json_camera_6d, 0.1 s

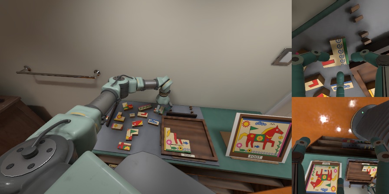R 453 288 159, 0 74 67, -85 -35 39, 142, tips 0 -82 147, 71 41 147, -71 41 147. L 115 94 793, 0 74 67, 100 6 -7, 51, tips 0 33 135, 29 -17 135, -29 -17 134. Base. Camera 1419, 0 -74 -68
{"right": {"position": [0.453, 0.288, 0.159], "rotation": [-0.525, 0.574, -0.628, -0.851, -0.353, 0.388], "gripper": 0.142, "thumb": [0.000, -0.082, 0.147], "index": [0.071, 0.041, 0.147], "middle": [-0.071, 0.041, 0.147]}, "left": {"position": [0.115, 0.094, 0.793], "rotation": [0.098, -0.668, 0.738, 0.995, 0.063, -0.075], "gripper": 0.051, "thumb": [0.000, 0.033, 0.135], "index": [0.029, -0.017, 0.135], "middle": [-0.029, -0.017, 0.134]}, "base": [0.000, 0.000, 0.000]}

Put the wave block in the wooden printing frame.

{"right": {"position": [0.452, 0.288, 0.159], "rotation": [-0.525, 0.574, -0.628, -0.851, -0.354, 0.388], "gripper": 0.142, "thumb": [0.000, -0.082, 0.147], "index": [0.071, 0.041, 0.147], "middle": [-0.071, 0.041, 0.147]}, "left": {"position": [0.116, 0.107, 0.805], "rotation": [0.092, -0.674, 0.733, 0.996, 0.059, -0.070], "gripper": 0.052, "thumb": [0.000, 0.034, 0.135], "index": [0.030, -0.017, 0.135], "middle": [-0.029, -0.017, 0.135]}, "base": [0.000, 0.000, 0.000]}
